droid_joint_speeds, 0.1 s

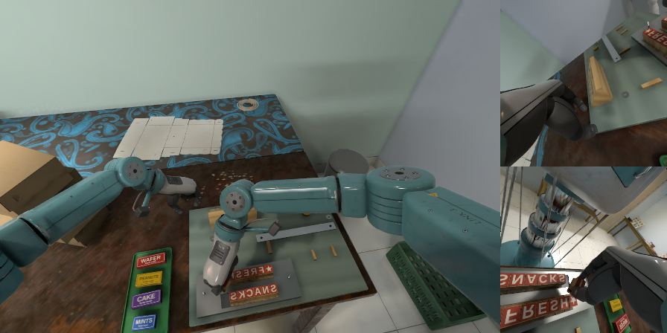R joints 65 15 -93 83 100 -65 -81, 326 12 839, -1 1 -100, -76 65 1, 8, tips 15 30 124, 16 62 125, 7 44 63. L joints 60 22 -69 60 85 -50 -45, 553 95 840, 0 1 -100, -37 93 1, 19, tips 15 -23 124, 15 -71 126, 6 -43 74. Torso joints 363. Base. Camera 129 -14 1421, 69 -12 -72, -18 -98 0

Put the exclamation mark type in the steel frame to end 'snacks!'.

[-0.04, -0.62, -0.04, -0.86, 0.24, -0.92, -1.37, 1.00, 0.012, 0.003, -0.003, 0.000, 0.000, 0.000, 0.001, 0.010, -0.007, 0.00, 0.00, 0.00, 0.00, 0.00, 0.00, 0.00, 0.80, 0.000, 0.000, 0.000, 0.000, 0.000, 0.000, 0.000, 0.000, 0.000, 0.000, 0.000, 0.000, 0.00]
